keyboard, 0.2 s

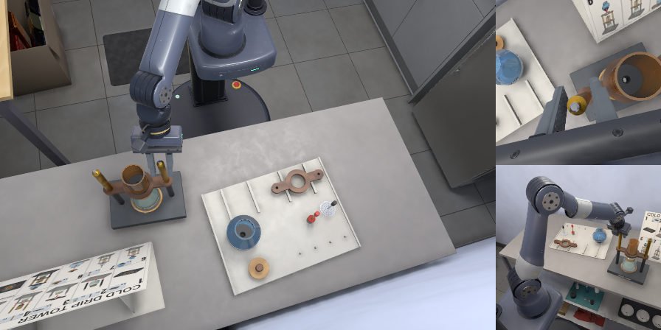R -139 846 317, 2 88 -48, -100 0 -5, 30. Base. Camera 1103, 8 92 37, 100 -9 0

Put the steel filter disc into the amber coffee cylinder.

> r23
